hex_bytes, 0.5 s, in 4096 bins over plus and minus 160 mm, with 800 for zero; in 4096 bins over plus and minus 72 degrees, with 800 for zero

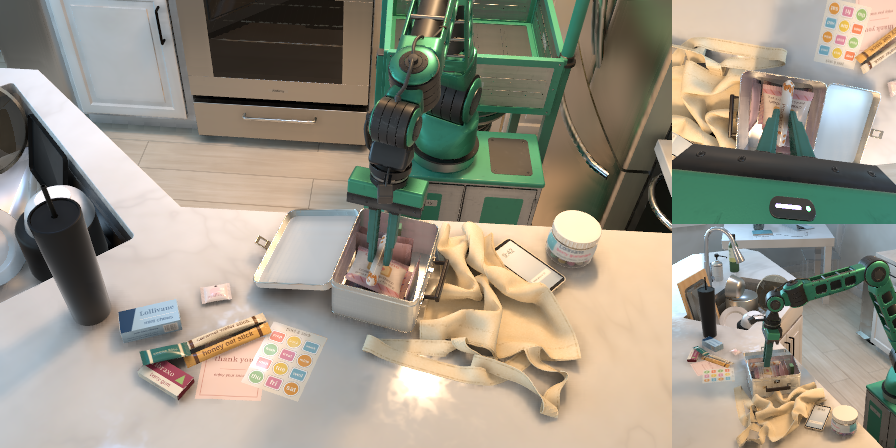R 89 940 840, -4 99 -14, -95 0 31, 17. Camera 1050, 1 72 70, 100 -1 0

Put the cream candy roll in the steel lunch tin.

7ED80789E800800800E56
